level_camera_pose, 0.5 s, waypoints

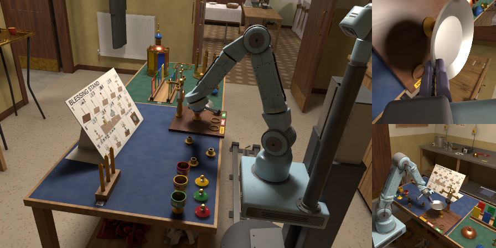R 96 610 1254, 13 64 76, 10 -77 63, 3. Base. Camera 731, 3 48 88, 100 -6 0
R524652563513564576510423563003 B500500500

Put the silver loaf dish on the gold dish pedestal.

R522657574513563577511422562000 B500501500
